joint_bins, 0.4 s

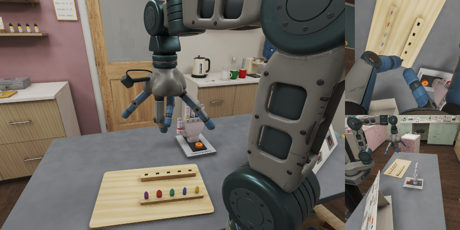R joints -31 9 -8 105 2 82 52, 473 193 1091, 1 0 -100, 85 -52 1, 11, tips 0 -15 157, 123 0 139, 0 15 157, -123 0 138. Torso joints 575. Base. Camera 35 297 1322, 88 -25 -41, -27 -96 0

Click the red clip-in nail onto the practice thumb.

111 126 118 191 126 76 143 20 128 128 128 128 128 128 128 128 128 127 128 128 128 128 128 128
